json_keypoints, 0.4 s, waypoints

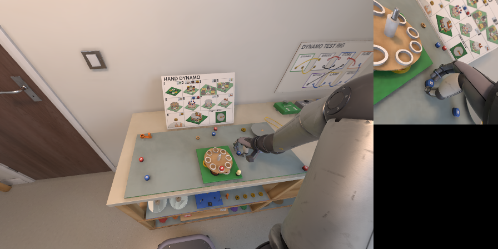R 444 -312 27, 0 0 -100, 98 22 0, 23, tips 13 22 104, 20 58 105, 6 57 105, -8 34 55. Base. Camera 132 -13 544, 72 -9 -69, -13 -99 0
{"arm": {"points": [444.0, -311.9, 147.4, 422.3, -316.5, 27.5, 464.7, -306.9, 27.4], "thumb": [13.0, 21.7, 104.0], "index": [19.7, 58.1, 105.0], "middle": [5.7, 57.4, 105.2], "ring": [-8.0, 33.8, 55.3]}, "base": [0.0, 0.0, 0.000]}

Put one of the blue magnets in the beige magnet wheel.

{"arm": {"points": [444.2, -311.6, 146.0, 426.5, -315.3, 26.1, 460.9, -307.5, 25.9], "thumb": [13.0, 26.2, 104.3], "index": [19.7, 53.3, 105.1], "middle": [5.0, 52.1, 105.4], "ring": [-8.5, 33.8, 55.6]}, "base": [-0.1, 0.1, 0.000]}
